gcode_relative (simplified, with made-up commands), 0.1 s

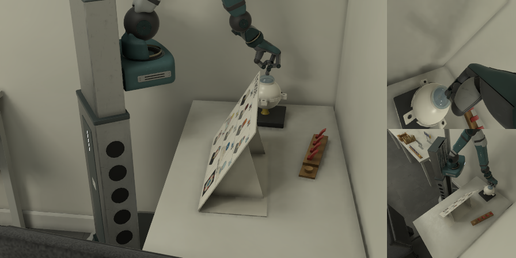R 504 -65 186, 1 0 -100, 98 -18 1, 0, tips 22 44 81, 18 45 124, 6 44 74. Base. Camera -425 -1558 887, 34 81 -47, 92 -40 -2

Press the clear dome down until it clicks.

G91 G1 X-0.1 Y-0.1 Z8.2
M100 (index) 0.0 1.5 0.5
